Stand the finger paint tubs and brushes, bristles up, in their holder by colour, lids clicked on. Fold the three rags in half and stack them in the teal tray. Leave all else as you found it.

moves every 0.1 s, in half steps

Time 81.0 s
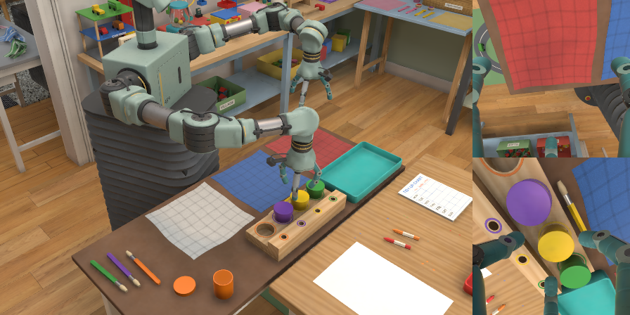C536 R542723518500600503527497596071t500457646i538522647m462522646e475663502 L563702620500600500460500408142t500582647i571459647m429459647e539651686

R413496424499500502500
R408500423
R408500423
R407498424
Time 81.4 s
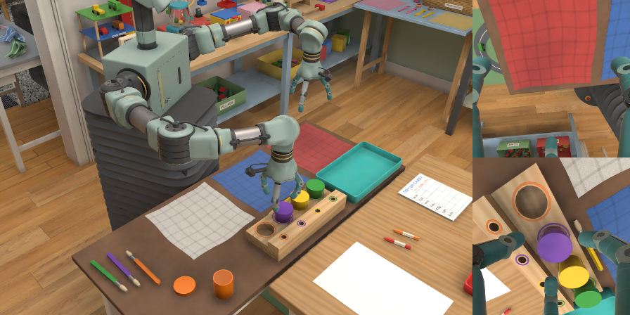C536 R527723504499600502527498596071t500457646i538522647m462522646e460662489 L563702619500600500460500408142t500582647i571459647m429459647e539651686

R408500423
R408500423499500502500
R408502423
R410500424
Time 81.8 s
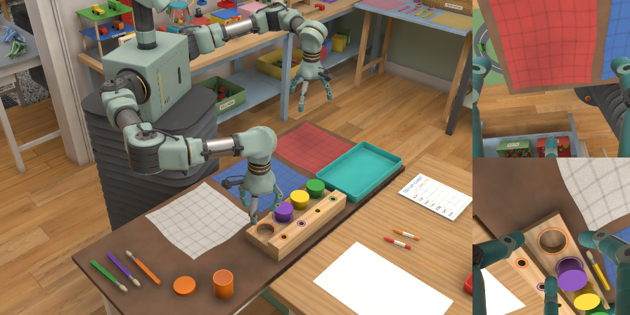C536 R511723491499600502527498596071t500457646i538522647m462522646e443661480 L563702620500600500460500408142t500582647i571459647m429459647e539651686

R410500424498500499500
R408498423
R408500423
R408500423499500502500
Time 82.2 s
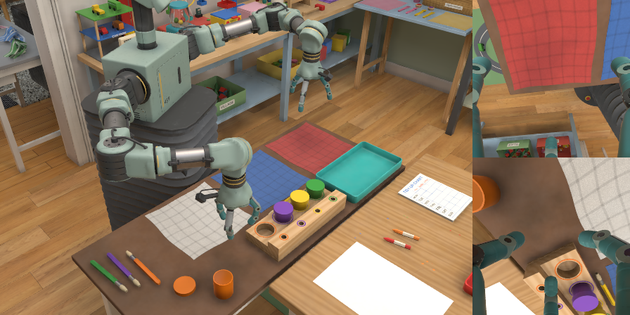C536 R494723477501600501527499596071t500457646i538522647m462522646e425662475 L563702620500600500460500408142t500582647i571459647m429459647e539651686

R410500424
R408500423
R408500423499500502500
R410500421
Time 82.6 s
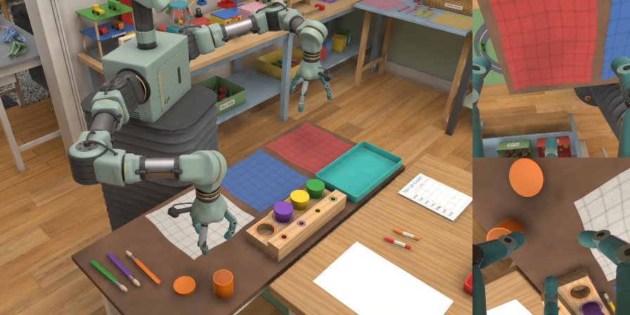C536 R478723464500600501527499596071t500457646i538522647m462522646e410663473 L563702620500600500460500408142t500582647i571459647m429459647e539651686

R413500427
R425510437
R443522453
R465538470
